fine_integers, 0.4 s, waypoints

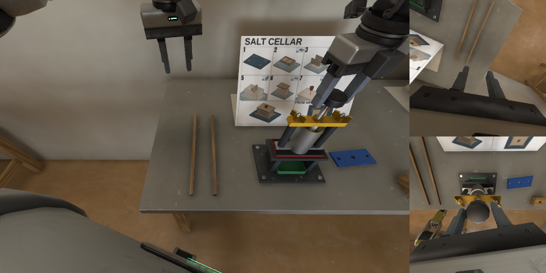R 471 -126 270, 0 0 -100, 54 -84 0, 57. L 458 221 281, -1 0 -100, -53 85 1, 40. Base. Head 20 52. Camera 111 26 508, 58 21 -79, 34 -94 0
47068,-12580,26983,-30150,-8828,13,5741,45826,22075,28109,8664,-30145,-61,4004,0,0,0,3494,9068

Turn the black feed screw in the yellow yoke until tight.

47068,-12556,26964,-23620,-20709,4,5741,45820,22075,28103,8662,-30145,-63,4004,-1,-2,3,3476,9062
